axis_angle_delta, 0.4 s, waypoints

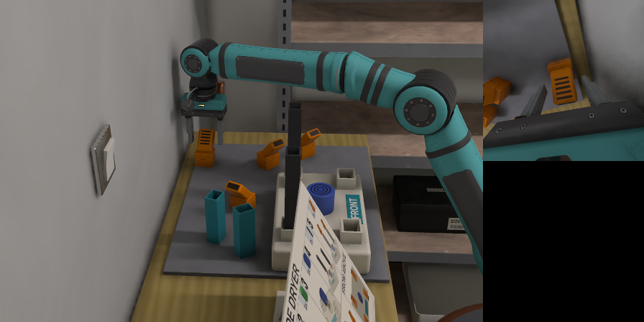R 774 -466 76, 0 0 -100, 94 -33 0, 68. Base. Camera 892 1083 873, -12 -86 -49, -99 15 -2

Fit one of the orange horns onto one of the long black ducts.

position: 0.0 0.0 -1.0; rotation: -0.82 -0.57 0.06 0.1
base: 0.0 0.0 0.0
